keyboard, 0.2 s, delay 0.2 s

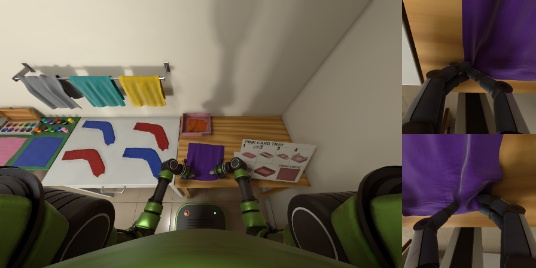R 110 930 256, -12 99 0, 99 12 -4, 36, tips 0 -28 146, 12 26 146, -12 26 146. L -87 935 247, 6 100 0, 100 -6 0, 0, tips 0 5 142, 12 -6 145, -12 -6 144. Base. Head 0 57. Camera 950, 0 84 54, 100 0 0

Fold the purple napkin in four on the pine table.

R> z3 middle 0 1 0 L> a3 z9 thumb 0 13 4 index 0 -11 2 middle 0 -11 2
